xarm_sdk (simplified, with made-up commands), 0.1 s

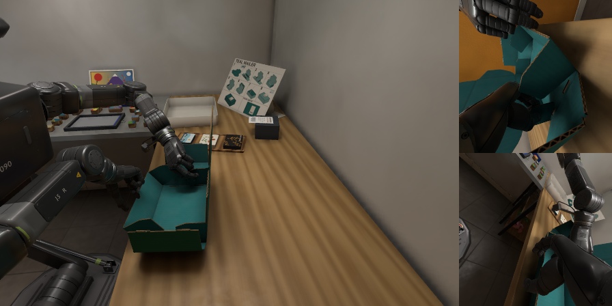R 382 1 56, 20 -1 -98, 3 100 0, 58, tips 15 11 124, 24 84 126, 6 84 125, -10 40 66, -21 40 59. L 549 130 50, 71 2 -70, -3 100 0, 0, tips 15 -39 124, 23 -52 125, 6 -51 125, -11 -43 56, -22 -42 51. Base. Camera 695 -546 539, -3 86 -51, 100 3 -1
right.set_servo_cartesian([382.5, 0.5, 56.2, -180.0, 11.7, 178.2])
right.set_gripper_position(515)
right.move_thumb(14.9, 10.6, 124.1)
right.move_index(23.9, 83.8, 125.5)
right.move_middle(6.2, 83.6, 125.0)
right.move_ring(-9.7, 40.4, 65.7)
right.move_little(-21.5, 39.6, 59.0)
left.set_servo_cartesian([548.6, 130.2, 50.3, -179.9, 45.3, -178.4])
left.set_gripper_position(0)
left.move_thumb(14.5, -38.9, 123.7)
left.move_index(22.7, -51.6, 125.2)
left.move_middle(5.8, -50.6, 124.6)
left.move_ring(-10.5, -43.0, 55.7)
left.move_little(-22.1, -41.7, 51.3)
base.move(0.0, 0.0, 0.0)

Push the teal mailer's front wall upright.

right.set_servo_cartesian([409.1, 1.9, 62.2, -180.1, 14.7, 178.1])
right.set_gripper_position(516)
right.move_thumb(15.0, 9.8, 124.1)
right.move_index(23.9, 83.7, 125.5)
right.move_middle(6.0, 83.8, 125.0)
right.move_ring(-9.7, 40.5, 65.9)
right.move_little(-21.3, 39.6, 59.1)
left.set_servo_cartesian([548.9, 131.5, 46.2, -179.9, 45.8, -178.4])
left.set_gripper_position(3)
left.move_thumb(20.1, -64.9, 112.0)
left.move_index(20.0, -36.6, 118.0)
left.move_middle(5.0, -41.2, 119.3)
left.move_ring(-10.8, -43.1, 55.6)
left.move_little(-21.4, -40.8, 52.0)
